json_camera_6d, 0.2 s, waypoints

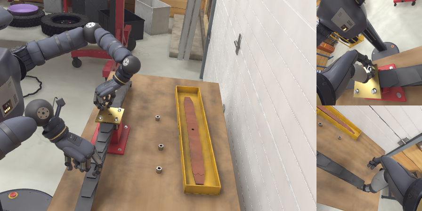R -226 188 965, -8 84 53, 99 12 -4, 61, tips 15 9 125, 24 85 126, 6 85 126, -10 40 66, -22 39 60. L -226 2 1363, -8 85 53, 97 -5 23, 11, tips 18 -33 124, 24 -61 126, 6 -58 125, -10 -41 58, -22 -41 52. Base. Camera 892, 8 -84 -53
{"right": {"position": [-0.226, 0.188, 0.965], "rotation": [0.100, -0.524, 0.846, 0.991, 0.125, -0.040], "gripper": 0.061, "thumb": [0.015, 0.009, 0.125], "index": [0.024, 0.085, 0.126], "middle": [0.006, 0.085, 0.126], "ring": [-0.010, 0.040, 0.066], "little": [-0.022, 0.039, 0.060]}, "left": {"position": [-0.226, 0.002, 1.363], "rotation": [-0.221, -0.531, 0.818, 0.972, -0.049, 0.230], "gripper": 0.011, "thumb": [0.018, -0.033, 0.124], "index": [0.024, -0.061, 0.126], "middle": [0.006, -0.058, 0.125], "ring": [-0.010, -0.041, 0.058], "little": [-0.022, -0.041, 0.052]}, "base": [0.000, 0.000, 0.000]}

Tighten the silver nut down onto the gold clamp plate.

{"right": {"position": [-0.226, 0.188, 0.965], "rotation": [0.099, -0.526, 0.845, 0.992, 0.121, -0.041], "gripper": 0.061, "thumb": [0.015, 0.009, 0.125], "index": [0.024, 0.085, 0.126], "middle": [0.006, 0.085, 0.126], "ring": [-0.010, 0.040, 0.066], "little": [-0.021, 0.038, 0.058]}, "left": {"position": [-0.226, 0.002, 1.364], "rotation": [-0.056, -0.535, 0.843, 0.995, 0.038, 0.090], "gripper": 0.001, "thumb": [0.017, -0.061, 0.111], "index": [0.021, -0.044, 0.119], "middle": [0.005, -0.044, 0.118], "ring": [-0.010, -0.041, 0.058], "little": [-0.021, -0.041, 0.052]}, "base": [0.000, 0.000, 0.000]}
